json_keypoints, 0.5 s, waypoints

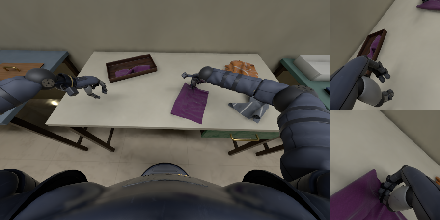R 656 -190 855, 0 0 -100, 100 -6 0, 0, tips 15 41 123, 23 53 125, 6 53 125, -10 41 60, -21 40 55. L 502 337 963, 7 -5 -100, -86 51 -9, 24, tips 15 -27 125, 24 -67 126, 6 -66 125, -10 -40 66, -22 -40 59. Base. Head 0 57. Camera 119 1 1403, 54 0 -84, 0 -100 0
{"right": {"points": [655.5, -190.1, 974.7, 646.0, -189.4, 854.7, 665.9, -190.5, 854.7], "thumb": [15.5, 40.9, 123.3], "index": [23.2, 53.0, 124.9], "middle": [6.4, 52.9, 124.8], "ring": [-10.0, 41.0, 60.3], "little": [-21.5, 40.1, 54.6]}, "left": {"points": [492.8, 342.3, 1082.1, 482.6, 348.0, 960.6, 520.5, 325.7, 964.5], "thumb": [14.7, -27.3, 124.6], "index": [23.6, -66.5, 125.5], "middle": [6.2, -66.5, 125.4], "ring": [-9.8, -40.3, 65.9], "little": [-21.6, -39.5, 59.2]}, "base": [0.0, 0.0, 0.000], "head": [0.000, 1.001]}

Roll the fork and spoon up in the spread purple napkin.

{"right": {"points": [617.6, -233.9, 971.5, 608.5, -229.8, 851.5, 627.1, -237.2, 851.6], "thumb": [15.5, 39.7, 124.2], "index": [23.3, 53.4, 125.1], "middle": [6.4, 52.5, 124.6], "ring": [-10.0, 40.9, 63.5], "little": [-21.0, 39.4, 57.5]}, "left": {"points": [493.2, 341.8, 1081.7, 482.8, 347.7, 960.2, 521.0, 325.2, 964.0], "thumb": [14.9, -27.9, 124.6], "index": [23.6, -66.1, 125.4], "middle": [6.1, -66.5, 125.5], "ring": [-9.8, -40.3, 66.0], "little": [-21.4, -39.5, 59.3]}, "base": [0.3, 0.0, 0.000]}
